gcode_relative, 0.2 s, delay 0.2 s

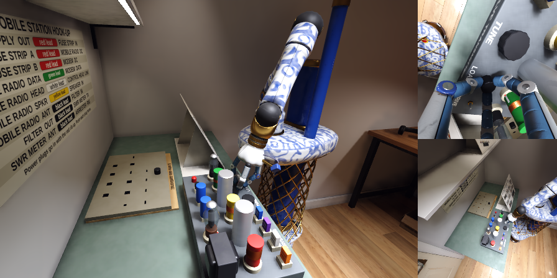R 407 247 74, 27 -7 -96, 93 -25 27, 19, tips 0 -17 145, 16 9 146, -15 8 145. Base. Camera 795 711 497, -45 -80 -40, -88 48 3

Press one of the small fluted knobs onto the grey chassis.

G91 G1 X-0.4 Y0.4 Z-2.1 A0.1 B-0.2 C0.0 S4.1
